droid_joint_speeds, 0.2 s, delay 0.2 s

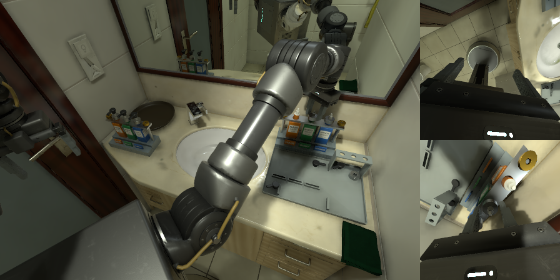R joints 158 53 110 60 12 64 29, 224 -863 168, 0 0 -100, 99 -10 0, 41. L joints 156 -3 -114 97 -49 62 -161, 386 -23 343, 0 0 -100, 0 -100 0, 110. Torso joints 610. Base. Camera -101 -212 690, 62 -33 -71, -54 -84 -9

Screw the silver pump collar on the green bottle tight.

[0.06, 0.01, 0.10, 0.02, -0.31, 0.00, 0.48, 0.74, 0.00, 0.00, 0.00, 0.00, 0.00, 0.00, 0.00, 0.00, 0.000, 0.000, 0.000, 0.00]
